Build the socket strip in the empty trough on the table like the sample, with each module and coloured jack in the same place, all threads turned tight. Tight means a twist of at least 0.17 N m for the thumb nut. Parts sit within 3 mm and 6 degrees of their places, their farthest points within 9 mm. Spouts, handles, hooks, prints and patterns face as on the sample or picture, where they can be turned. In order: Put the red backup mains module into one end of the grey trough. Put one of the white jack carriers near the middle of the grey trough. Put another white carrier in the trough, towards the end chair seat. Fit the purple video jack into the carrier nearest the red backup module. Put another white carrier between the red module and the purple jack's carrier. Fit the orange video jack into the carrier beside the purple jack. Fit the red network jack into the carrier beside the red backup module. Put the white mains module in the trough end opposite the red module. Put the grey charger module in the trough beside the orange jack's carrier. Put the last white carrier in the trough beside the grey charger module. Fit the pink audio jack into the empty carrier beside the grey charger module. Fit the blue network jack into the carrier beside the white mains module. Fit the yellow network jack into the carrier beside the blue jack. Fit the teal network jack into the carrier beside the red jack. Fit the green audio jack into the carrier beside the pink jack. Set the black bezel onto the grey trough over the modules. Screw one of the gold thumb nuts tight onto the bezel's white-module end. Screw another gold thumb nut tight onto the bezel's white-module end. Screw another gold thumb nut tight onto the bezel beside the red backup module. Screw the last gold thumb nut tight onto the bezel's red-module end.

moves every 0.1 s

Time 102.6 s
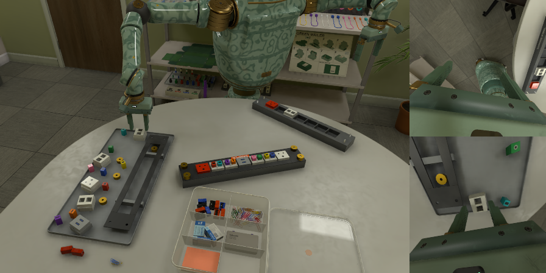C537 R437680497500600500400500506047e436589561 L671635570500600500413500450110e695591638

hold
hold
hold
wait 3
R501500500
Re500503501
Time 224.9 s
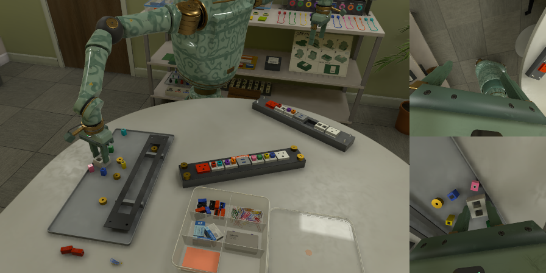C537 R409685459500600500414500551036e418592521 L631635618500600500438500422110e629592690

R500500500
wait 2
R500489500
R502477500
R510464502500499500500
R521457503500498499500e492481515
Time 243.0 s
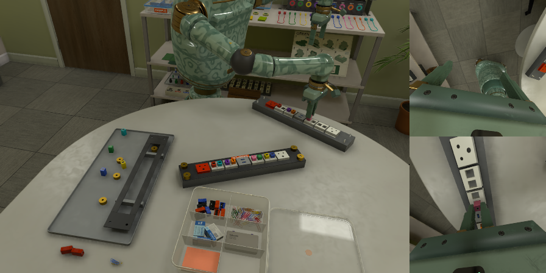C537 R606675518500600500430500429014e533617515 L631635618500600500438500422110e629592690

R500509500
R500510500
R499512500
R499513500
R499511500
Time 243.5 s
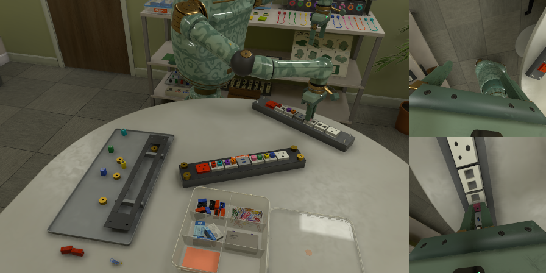C537 R606678518501600500430501429014e533618516 L631635618500600500438500422110e629592690

R499511500
R499506500
R499502500
R499501500
hold
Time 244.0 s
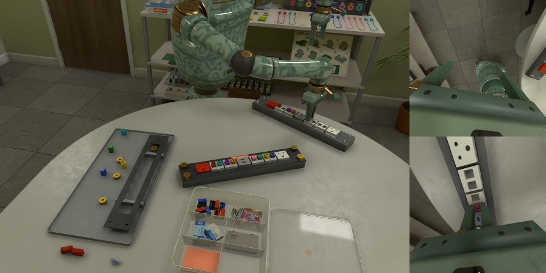C537 R606679518500600500430501429014e533618515 L631635618500600500438500422110e629592690

hold
hold
R499501500500500500510
R499501500500500500508
hold
hold
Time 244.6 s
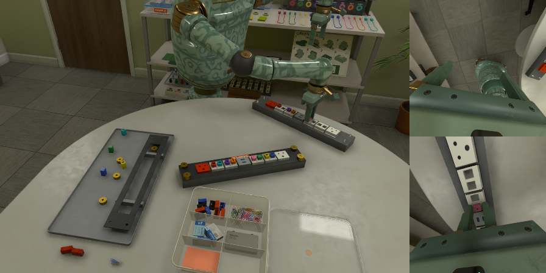C537 R606679518500600500430501429022e533618515 L631635618500600500438500422110e629592690

R499498500
R497490499
R491483496
R473483488500499500503
R455488480500498500500
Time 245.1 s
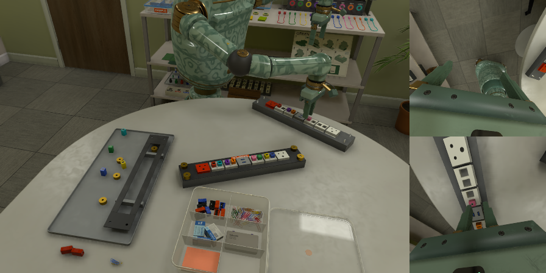C537 R601673516501600500430501428025e528616509 L631635618500600500438500422110e629592690

R444494476500497501500
R441498475500496501500
R440500474500495501500
R439500474501494501500
R438500475501494501500
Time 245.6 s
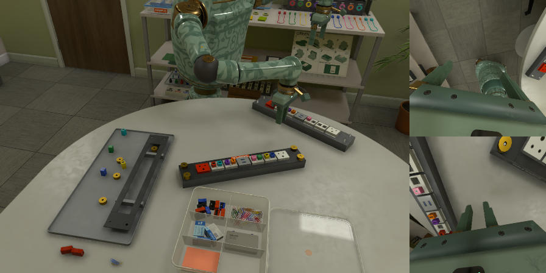C537 R570672502501600500436500423025e498614494 L631635618500600500438500422110e629592690

R439499475500494501500
R439499475500494501500
R439500476501494501500
R439500476501494501500
R439499476500495500500
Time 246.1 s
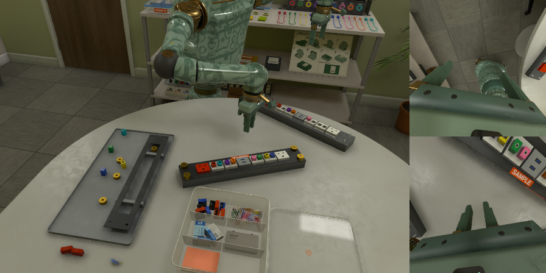C537 R538672488500600500445500416025e465609492 L631635618500600500438500422110e629592690

R439499477500495500500
R439499477500494501500
R440499477500494501500
R440500477500495501500
R439499478500495500500
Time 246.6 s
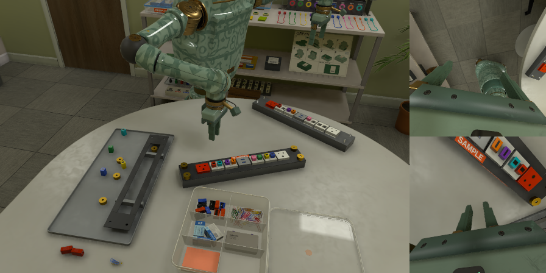C537 R505672475500600500454500411025e439599501 L631635618500600500438500422110e629592690

R438499478500494500500
R439499478500494501500
R440500479500494501500
R439500479500494500500
R438499479500495500500
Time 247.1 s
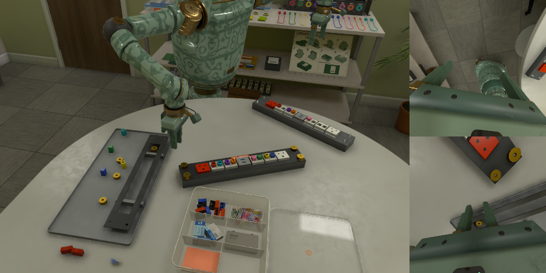C537 R472672463500600500464500407025e425589512 L631635618500600500438500422110e629592690

R438499480500495501500
R439499480500494501500e492496509
R439499480500494500500e494499507
R439499481500494500500e497502503
R438499481500495501500e501505498
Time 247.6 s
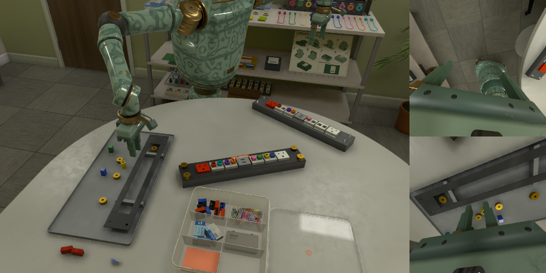C537 R439671452500600500474500403025e422587517 L631635618500600500438500422110e629592690

R441501481500496500500
R450510484
R461519489499498501500
R478521493
R492518497
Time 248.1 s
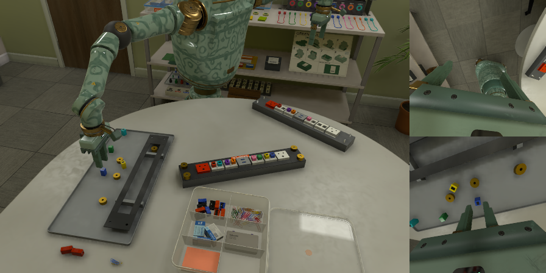C537 R415678445500600500478500402025e427593511 L631635618500600500438500422110e629592690

R499511499
hold
hold
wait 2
R500500501
hold
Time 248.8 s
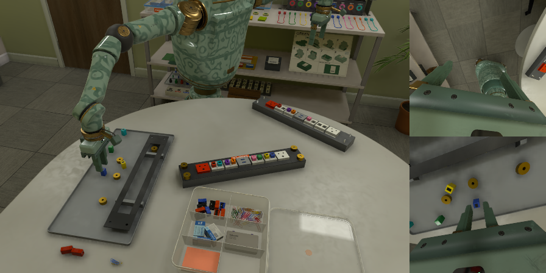C537 R415681445499600499479499402025e428595510 L631635618500600500438500422110e629592690

R501500501
R501500501
hold
hold
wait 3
R499503501501500499500
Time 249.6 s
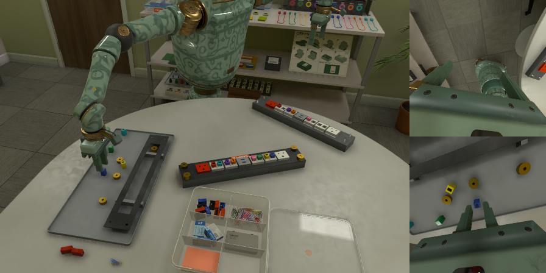C537 R415681445500600500479499402025e428595510 L631635618500600500438500422110e629592690

R499506502
R499510502
R500511501
hold
R499501500
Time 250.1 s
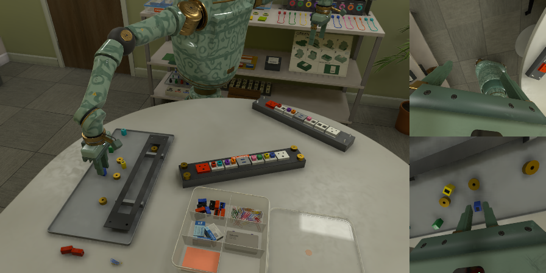C537 R415685445500600500479500402025e430597508 L631635618500600500438500422110e629592690

hold
R500500501500500500482
hold
hold
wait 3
R500489500
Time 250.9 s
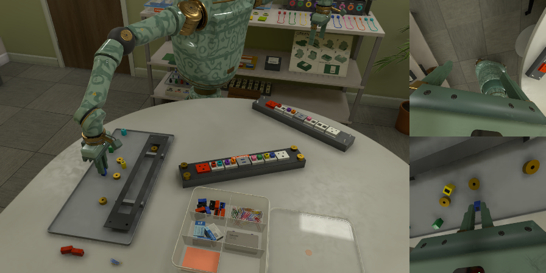C537 R415685446500600500479500402014e429597508 L631635618500600500438500422110e629592690

R500477500
R500465500
R500460500
R499466500
R499477500500500500500
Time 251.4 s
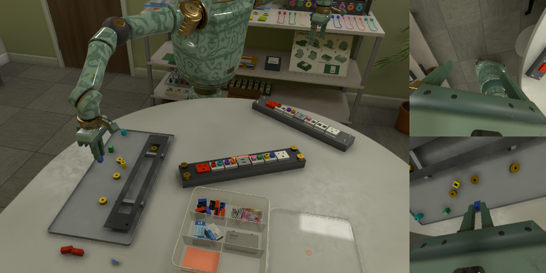C537 R414668446500600500479500402014e424590513 L631635618500600500438500422110e629592690

R500489500
R500496500
hold
hold
hold
B504503497
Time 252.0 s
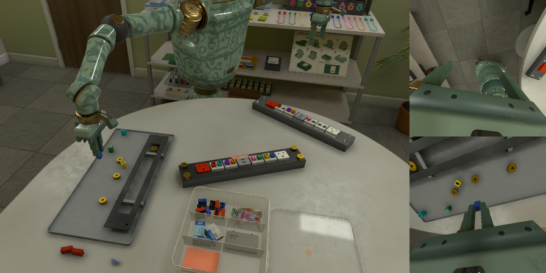C537 R415666445500600500479500402014e424588514 L631635618500600500438500422110e629592690

B510509491
B516514484
B521518480
B525521477
B526522476
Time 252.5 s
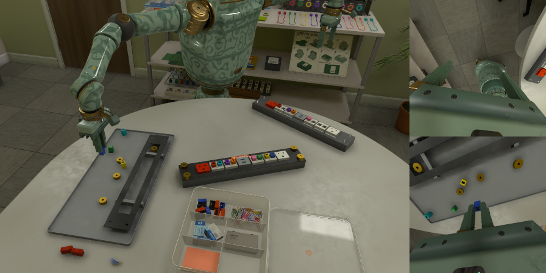C537 R416666451500600500473500404014e429588519 L642635610500600500433500426110e644592682

B524521477
B521518480
R499500501 B516514485
B509509491
hold
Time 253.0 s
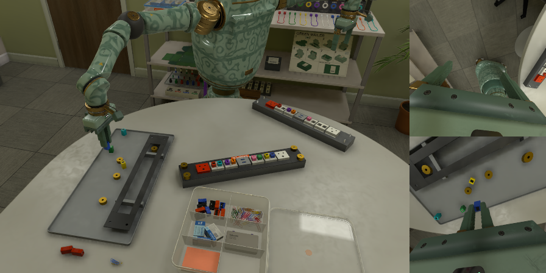C537 R418666457500600500467500406014e435588524 L654635601500600500428500430110e661592673

hold
hold
hold
hold
hold
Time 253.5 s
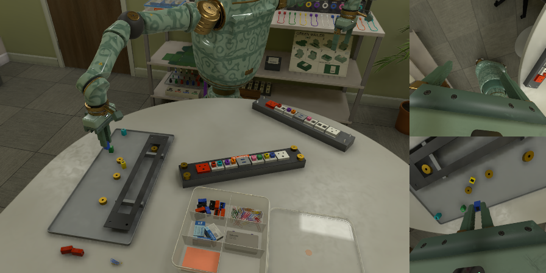C537 R418666458500600500467500406014e435588524 L654635602500600500428500430110e661592673

hold
hold
R510499502
R522500504500501500500
R537500507500502500500
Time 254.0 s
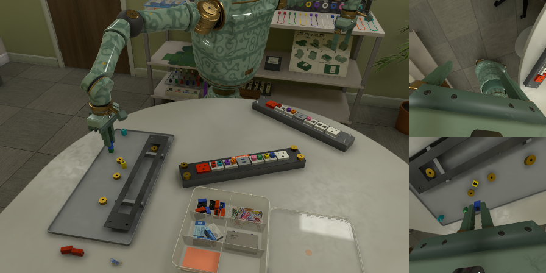C537 R422666458500600500466500406014e434587526 L654635602500600500428500430110e661592673

R550500509500502500500
R558500510500503500500
R561500511500504499500
R562500512500504499500e500501500
R562500512500504499500e502504496
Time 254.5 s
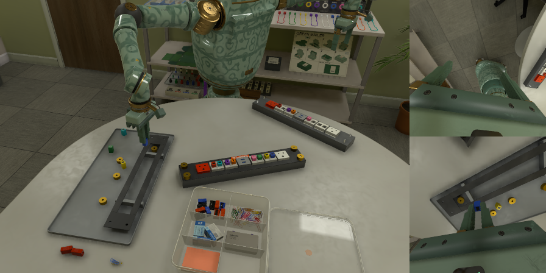C537 R452666464500600500461500408014e433583528 L654635602500600500428500430110e661592673

R562500512500504500500e505506491
R561500513500504500500e508508487
R562500512500504499500e511513483
R562500513501505499500
R561500513500505500500
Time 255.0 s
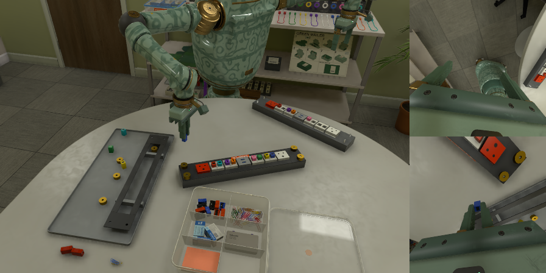C537 R486666471500600500453500412014e438589521 L654635602500600500428500430110e661592673

R561501514500504500500
R561501514500504499500
R562500514500504499500
R561500514500504500500
R560500515500504500500e541524475
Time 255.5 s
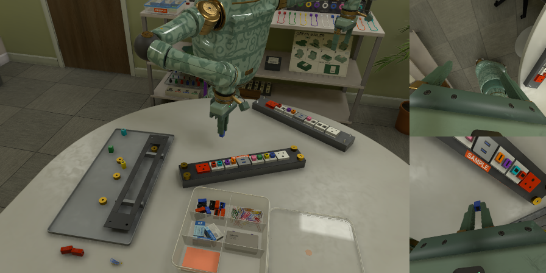C537 R519666478500600500447500415014e453602507 L654635602500600500428500430110e661592673

R561500515500505500500e544521477
R561500515499505499500
R561500515500504500500
R560500516500504500500
R560500516500504499500
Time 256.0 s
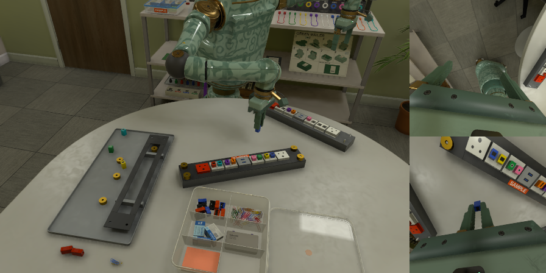C537 R552666487499600501439500420014e480613496 L654635602500600500428500430110e661592673

R560500517499504499500
R561500517499504499500
R560500517500504500500
R561500517500504499500
R560500517499504499500e559496511
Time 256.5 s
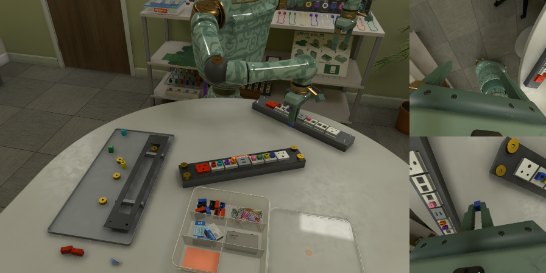C537 R585667496499600501433500425014e513616497 L654635602500600500428500430110e661592673

R560500517499503499500e558493516
R559500517500502499500
R552502516500502499500
R543503513e542493524
R528507508e528496518
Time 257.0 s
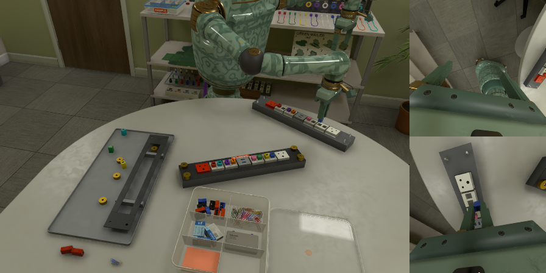C537 R614668505499600500430500428014e542612509 L654635602500600500428500430110e661592673

R515509504
R505508501
hold
hold
hold
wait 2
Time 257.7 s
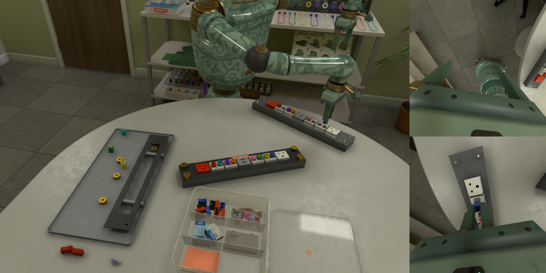C537 R618670506500600500430500428014e546613512 L654635602500600500428500430110e660592673

R499499500
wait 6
R500504500
R501508500
R501509501
R500508501
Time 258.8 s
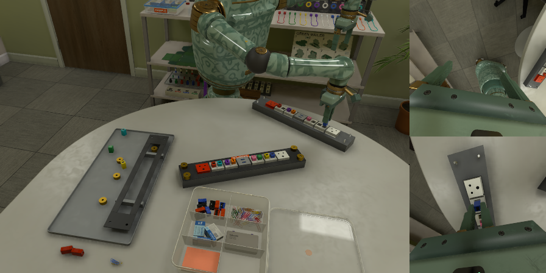C537 R618673506500600500430500428014e546614513 L654635602500600500428500430110e661592673

R499507501
R499505501
R500505501
R500507500
R499509500
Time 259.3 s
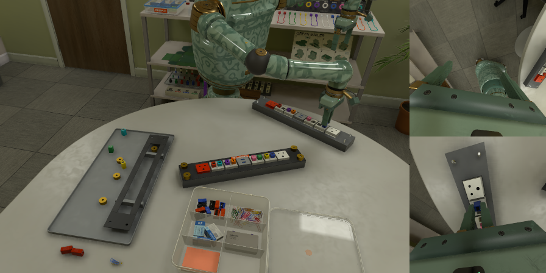C537 R618676506500600500430500428014e546616513 L654635602500600500428500430110e660592673

R499510500
R499512500
R499513500
R499512500
hold
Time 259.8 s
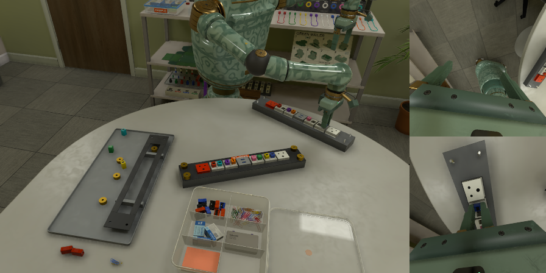C537 R618678506500600500430500428014e547617514 L653635602500600500428500430110e660592673

R499507500
R499503500
R499502500
R499501500
hold
hold
